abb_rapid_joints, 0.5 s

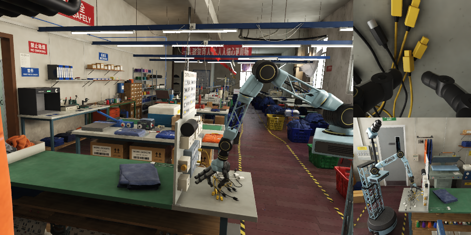R joints -34 58 -11 106 16 7 -19, 672 246 56, 19 -4 -98, 83 53 14, 27, tips 0 -26 176, 30 125 157, 0 24 178, -30 123 158. Torso joints 708. Base. Camera 140 1655 702, 50 -85 -15, -86 -51 3
MoveAbsJ [-33.7,58.4,-11.1,106.2,15.9,7.5,-19.2], vmax, fine, tool0;
g_MoveTo 26.6;
Set_thumb [0.0,-26.3,175.9];
Set_index [30.3,124.7,156.7];
Set_middle [0.0,23.6,177.8];
Set_ring [-30.3,123.4,158.2];
Set_torso [707.6];
Set_base [0.0,0.0,0.0];

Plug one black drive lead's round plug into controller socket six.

MoveAbsJ [-40.8,61.3,-17.9,103.7,20.5,11.7,-10.9], vmax, fine, tool0;
g_MoveTo 26.1;
Set_thumb [0.0,-25.3,175.9];
Set_index [30.3,124.3,157.3];
Set_middle [0.0,24.0,177.9];
Set_ring [-30.3,124.9,156.8];
